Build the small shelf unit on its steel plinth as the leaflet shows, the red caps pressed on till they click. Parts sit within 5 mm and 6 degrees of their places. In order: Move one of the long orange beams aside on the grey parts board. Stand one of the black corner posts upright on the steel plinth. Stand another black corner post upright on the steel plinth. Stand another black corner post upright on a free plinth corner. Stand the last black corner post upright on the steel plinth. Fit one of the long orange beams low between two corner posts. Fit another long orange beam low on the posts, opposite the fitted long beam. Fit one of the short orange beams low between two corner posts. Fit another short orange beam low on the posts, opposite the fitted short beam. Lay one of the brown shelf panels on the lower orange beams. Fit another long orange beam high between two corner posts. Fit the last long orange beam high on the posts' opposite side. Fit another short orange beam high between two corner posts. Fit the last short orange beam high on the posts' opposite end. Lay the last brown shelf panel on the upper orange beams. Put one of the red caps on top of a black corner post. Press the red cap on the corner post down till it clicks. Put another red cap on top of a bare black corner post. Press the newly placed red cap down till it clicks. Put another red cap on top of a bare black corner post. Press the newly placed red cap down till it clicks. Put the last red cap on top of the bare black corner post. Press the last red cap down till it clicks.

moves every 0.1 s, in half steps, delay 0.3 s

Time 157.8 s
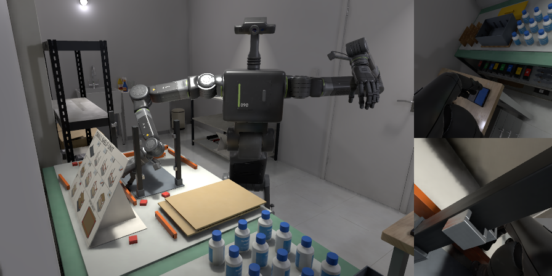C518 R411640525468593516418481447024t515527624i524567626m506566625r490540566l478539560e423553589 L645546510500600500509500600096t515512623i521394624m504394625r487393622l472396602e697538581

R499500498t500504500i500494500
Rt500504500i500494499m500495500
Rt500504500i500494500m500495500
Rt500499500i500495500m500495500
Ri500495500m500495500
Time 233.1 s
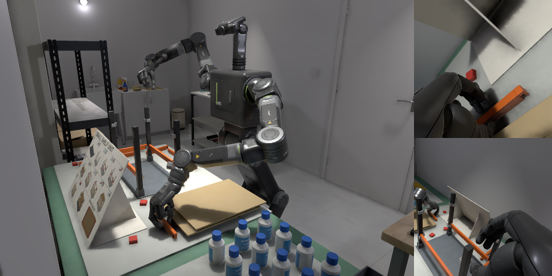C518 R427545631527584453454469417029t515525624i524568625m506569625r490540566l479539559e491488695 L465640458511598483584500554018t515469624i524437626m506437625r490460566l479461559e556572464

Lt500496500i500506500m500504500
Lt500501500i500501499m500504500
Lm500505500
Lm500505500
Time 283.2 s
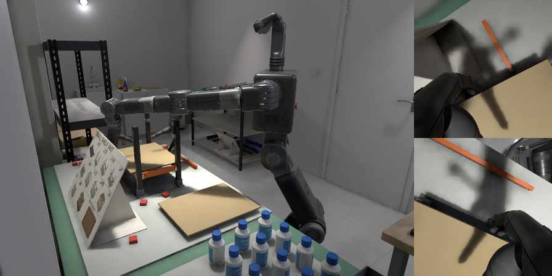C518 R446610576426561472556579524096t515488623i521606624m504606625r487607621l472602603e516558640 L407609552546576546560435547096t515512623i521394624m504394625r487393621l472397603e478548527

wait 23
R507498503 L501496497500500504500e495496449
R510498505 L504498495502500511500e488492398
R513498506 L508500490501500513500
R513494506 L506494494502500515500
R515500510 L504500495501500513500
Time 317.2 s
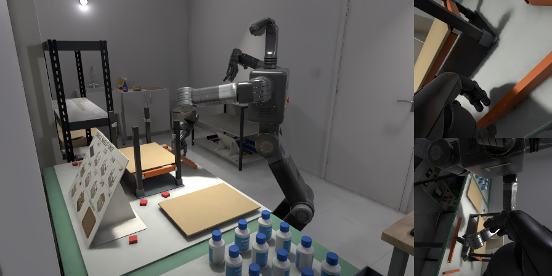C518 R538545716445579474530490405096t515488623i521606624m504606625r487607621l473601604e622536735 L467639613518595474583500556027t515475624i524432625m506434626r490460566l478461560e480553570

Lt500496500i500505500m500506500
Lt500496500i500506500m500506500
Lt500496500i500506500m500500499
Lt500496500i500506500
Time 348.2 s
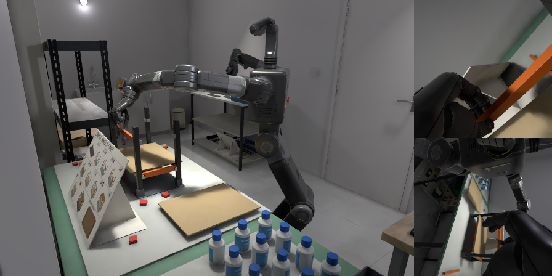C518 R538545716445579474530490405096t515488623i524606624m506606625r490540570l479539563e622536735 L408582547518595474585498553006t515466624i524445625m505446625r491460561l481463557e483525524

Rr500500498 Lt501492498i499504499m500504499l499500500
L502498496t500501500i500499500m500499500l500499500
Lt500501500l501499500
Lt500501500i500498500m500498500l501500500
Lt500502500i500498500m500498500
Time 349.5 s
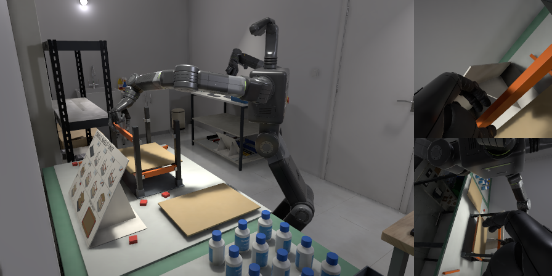C518 R538545716445579474530490405096t516488623i524606624m506606625r490540566l479539560e622536735 L409582547518595474585498553029t515476625i524432626m506432625r491460563l479462559e483525524

L496476505
L495466508
L495464508
L505460504508504498500
L516452500515510493500
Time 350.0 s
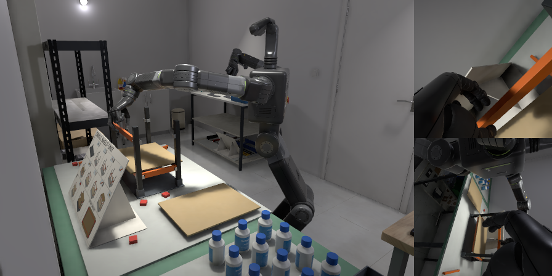C518 R538545716445579474530490405096t516488623i524606624m506606625r490540566l479539560e622536735 L408581547518595474585498553029t515475625i524431626m507431625r490460566l479461560e483524524

L540444490525516494500
L563442481534520498500
L582444474540522501500
L594448474543522502500
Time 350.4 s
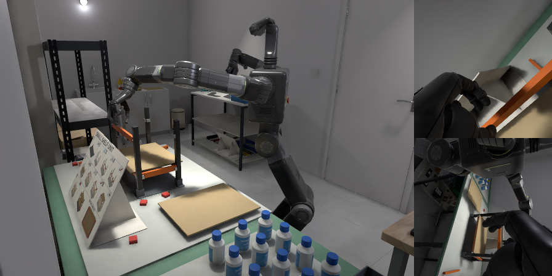C518 R538545716445579474530490405096t516488623i524606624m506606625r490540566l479539560e622536735 L409573549519596478586494550029t515475625i524431626m507431625r490460566l479461560e484521523

L599454475544524504500
L599460475545524505500
L599466475545524505500
L600470477544522506500
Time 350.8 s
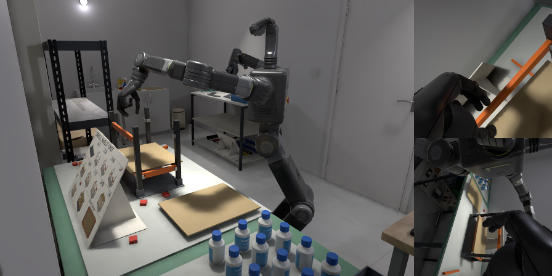C518 R538545716445579474530490405096t516488623i524606624m506606625r490540566l479539560e622536735 L421563547517598497592485536029t515475625i524431626m507431625r490460566l479461560e497521502

L603474478543524509500
L603476480544524511500
L604478482544524511500
L603478485544526511500e607578468
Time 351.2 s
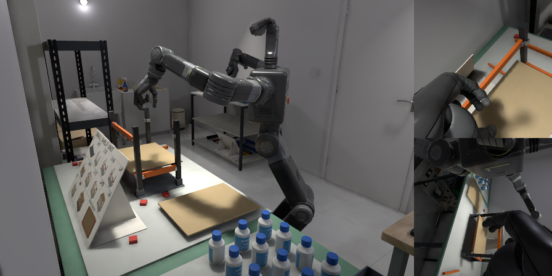C518 R538545716445579474530490405096t516488623i524606624m506606625r490540566l479539560e622536735 L443554543514595527598482513029t515475625i524431626m507431625r490460566l479461560e516531482

L602476490538526512500e598578481
L597474495533526515500e585576493
L572480499521520511500e557552498
L532490499509510504500
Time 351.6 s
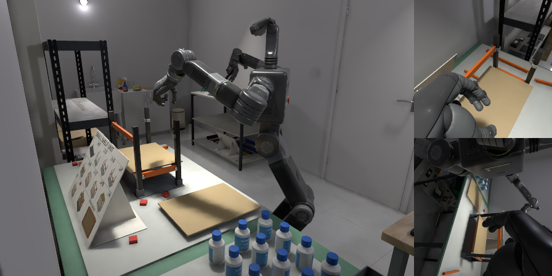C518 R538545716445579474530490405096t516488623i524606624m506606625r490540566l479539560e622536735 L465549540513584552599490492029t515475625i524431626m507431625r490460566l479461560e538545472

L504498502
hold
hold
hold
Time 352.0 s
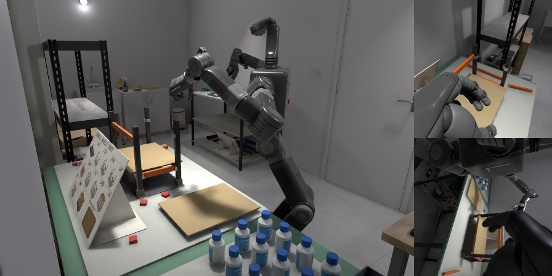C518 R539545716445579475530490405096t516488623i524606624m506606625r490540566l479539560e622536735 L480545539514577563598500478029t515475625i524431626m507431625r490460566l479461560e550556472

hold
L498500501
L497502502
hold
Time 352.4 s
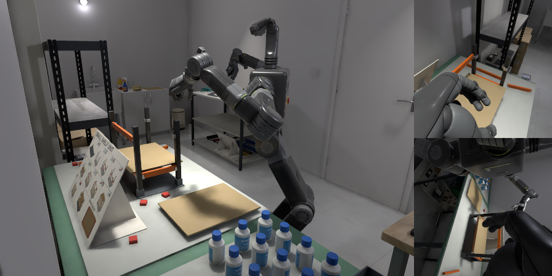C518 R538545716445579475530490405096t516488623i524606624m506606625r490540566l479539560e622536735 L479545539515577563597500478029t515475625i524431626m507431625r490460566l479461560e550556472

hold
hold
hold
B501500503
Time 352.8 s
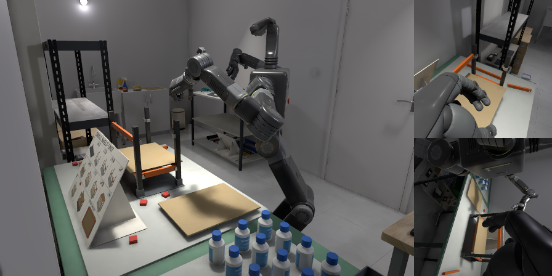C518 R539545716445579475530490405096t516488623i524606624m506606625r490540566l479539560e622536735 L479545540515577563597500478029t515475625i524431626m507431625r490460566l479461560e550556472

B504501510
B507502521
B511503532
B514504542
B518505552
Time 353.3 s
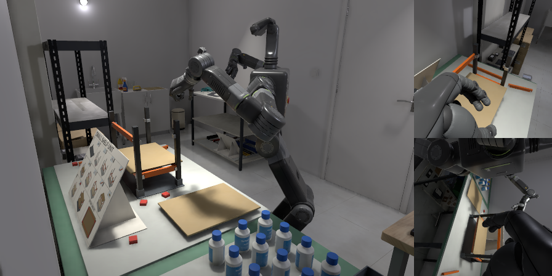C518 R536545715445579474531490406096t516488623i524606624m506606625r490540566l479539560e620536735 L480545538513577563598500480029t515475625i524431626m507431625r490460566l479461560e551556471

B520506561
B523506568
L497498499 B525507574
B527508579
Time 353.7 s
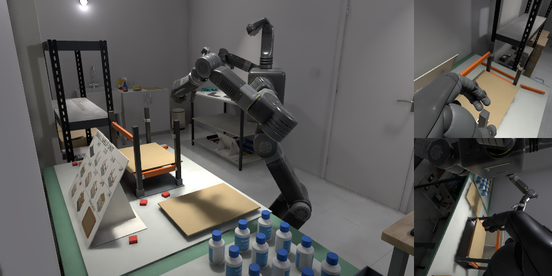C518 R515545709449579467543490410096t516488623i524606624m506606625r490540566l479539560e599537739 L482546526505577564600500492029t515475625i524431626m507431625r490460566l479461560e560555469

B527509582
B528509584
B528509585
B528509583
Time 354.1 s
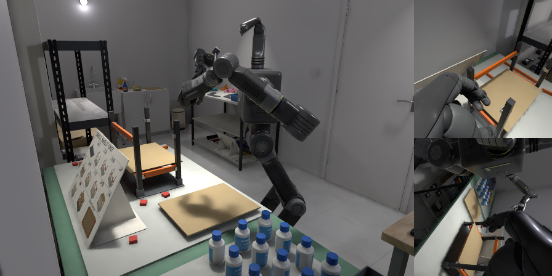C518 R484545693457579457561490421096t516488623i524606624m506606625r490540566l479539560e560537741 L490545508492577564599500513029t515475625i524431626m507431625r490460566l479461560e578555468

B527509581
B526508577
B524507571
B522506565
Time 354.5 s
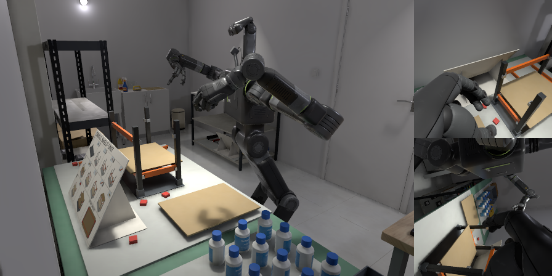C518 R453545667469579448578490439096t516488623i524606624m506606625r490540566l479539560e516536732 L504545488476577560593500537029t515475625i524431626m507431625r490460566l479461560e598555472

B519506556
B516505549
L502500499 B513504539
B510502529
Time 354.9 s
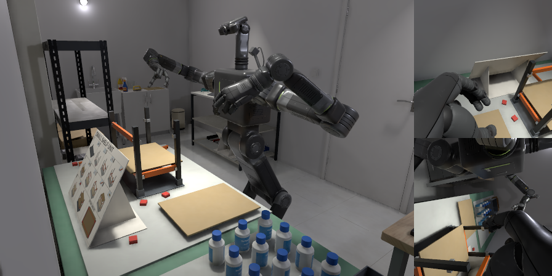C518 R433545641480579443589490455096t516488623i524606624m506606625r490540566l479539560e481536716 L518545475465577554584500555029t515475625i524431626m507431625r490460566l479461560e615555478

B506501517
hold
hold
hold
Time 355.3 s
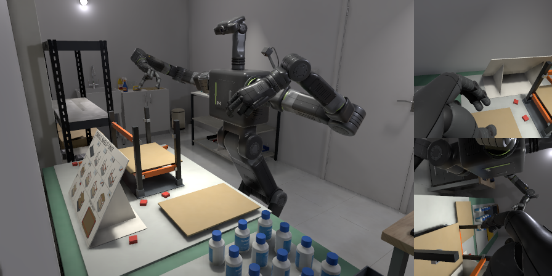C518 R424545625486579441593490465096t516488623i524606624m506606625r490540566l479539560e462536704 L526546470460576550578500563029t515475625i524431626m507431625r490460566l479461560e623556484

hold
hold
hold
hold
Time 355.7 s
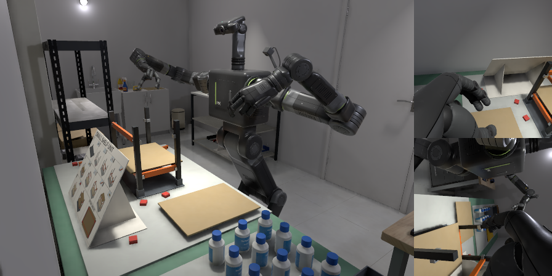C518 R424545625486579441593490465096t516488623i524606624m506606625r490540566l479539560e460536702 L527545470459577550577500563029t515475625i524431626m507431625r490460566l479461560e624556484

hold
hold
hold
hold
hold
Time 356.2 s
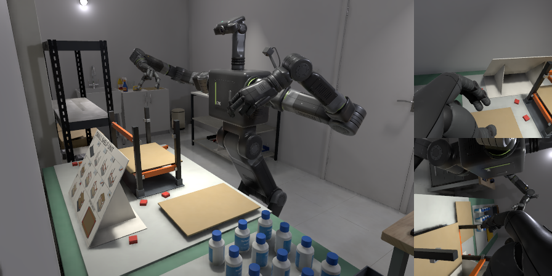C518 R424545625486579441593490465096t516488623i524606624m506606625r490540566l479539560e460536702 L527546470459577550577500563029t515475625i524431626m507431625r490460566l479461560e624555484

R493504497t499502501i500498501
R468526494503506498500t499511501i500489501m500494500
R441554487507512496500t500516501i500484501m500489500
R427574483509516495500t500513501m500488500
R427580483511516496500i500490500m501488500
R430582484514516496500i500488500m501488500
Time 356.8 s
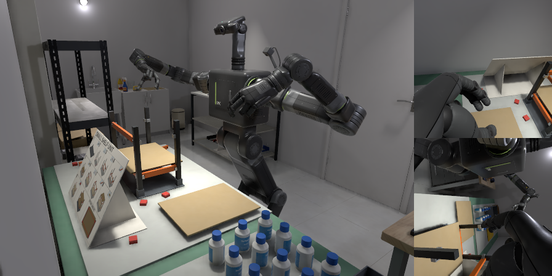C518 R422547625486580441593490464096t515490624i524602625m506605625r490540566l479539560e460537702 L527545470459577550577500563029t515475625i524431626m507431625r490460566l479461560e624555484

R431582483514516496500t500501498i500487500m500488500
R432584485514516496500t500507499i500489500m500488500
R434584484514516496500t500510500i500495500m500489500
R434584484516516495500t500510500i500497500m500495500
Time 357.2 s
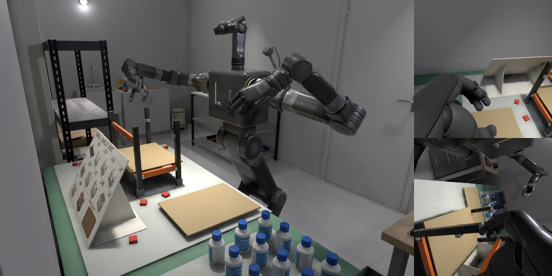C518 R408563622483584449588490453067t515504625i524585625m507589625r490540566l479539560e452541697 L527546470459577550577500563029t515475625i524431626m507431625r490460566l479461560e624555484

R433586482514518496500t500501500i500499500m500499500
R434586484514518496500t501510499i499493499m500494499r500500499l500501499
R436588483514520496500t500501500i500499500m500498500r500500499l500501500
R439588483512520497500t500505500i500501500r500501500
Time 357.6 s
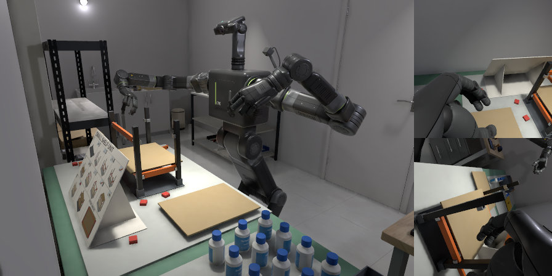C518 R394581619481590460582492443047t515513625i524575625m506575625r490540566l479539560e445548689 L527546470459577550577500563029t515475625i524431626m507431625r490460566l479461560e624556484

R440590485512520500500r500500501
R442588486512522500500
R444590485509524499500l500499500
R452594487505528501500
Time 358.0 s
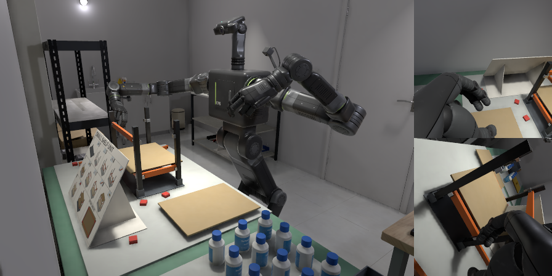C518 R383597617480593470574494433039t515518624i523571625m506572625r490540566l479539559e438555678 L527546470459577550577500563029t515475625i524431626m507431625r490460566l479461560e624556484

R461590489504530502500
R476558496502522503500
R490522499
hold
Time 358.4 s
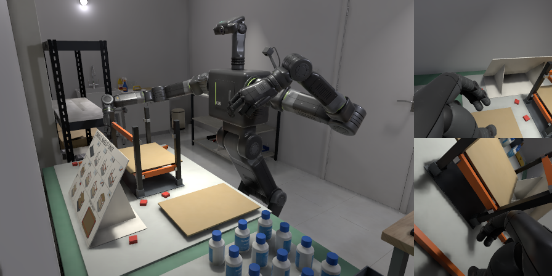C518 R370618614477595480561498421039t515519625i524574625m506574625r490540567l479539560e433562667 L527546470459577550577500563029t515475625i524431626m507431625r490460566l479461560e624556484

hold
hold
hold
hold
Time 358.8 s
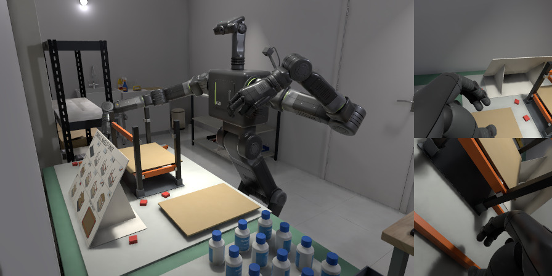C518 R367626613474595484553500415039t515519625i524574625m506574625r490540567l478539560e433565665 L527546470459577550577500563029t515475625i524431626m507431625r490460566l479461560e624556484

R497500499
hold
R497498499
hold
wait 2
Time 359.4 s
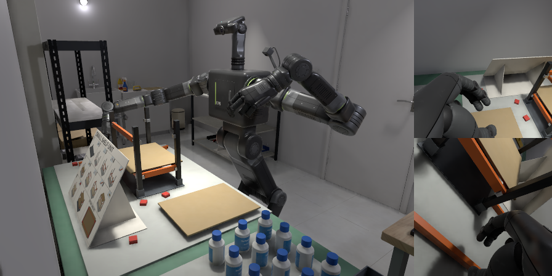C518 R367626613474595484553500415039t515519625i524574625m506574625r490540567l478539560e433565665 L527546470459577550577500563029t515475625i524431626m507431625r490460566l479461560e624556484

R504534500t500506500i500495500m500495500
R509566499500502500500
R507572500m500495500
R501550502t500505500i500495500m500495500
R500530500t500505500m500495500
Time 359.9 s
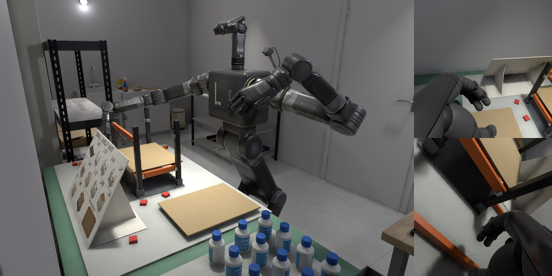C518 R367628613474595483553500415037t515520625i524573625m506573625r490540567l478539560e433566664 L527546470459577550577500563029t515475625i524431626m507431625r490460566l479461560e624555484

R500516500i500495500m500495500
R500508500t500505500i500495500m500495500
Rt500505500i500495500m500495500
Rt499505500i500495500m500494500
